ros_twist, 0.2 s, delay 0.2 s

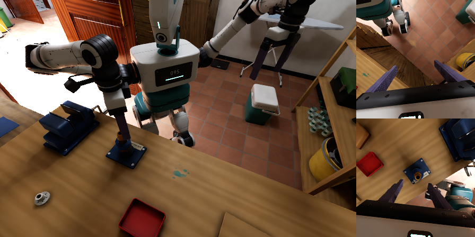R 383 -316 173, 0 1 -100, -100 8 0, 85. L 436 262 266, 0 0 -100, 0 100 0, 128. Base. Camera 784 -338 606, -59 35 -73, 47 88 4

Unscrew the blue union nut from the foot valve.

right_twist: {linear: {x: 0.000, y: 0.000, z: 0.000}, angular: {x: 0.00, y: 0.00, z: 0.00}}
right_gripper: {position: 0.085}
left_twist: {linear: {x: 0.000, y: 0.000, z: 0.000}, angular: {x: 0.00, y: 0.00, z: 0.00}}
left_gripper: {position: 0.128}
cmd_vel: {linear: {x: 0.000, y: 0.000}, angular: {z: 0.00}}
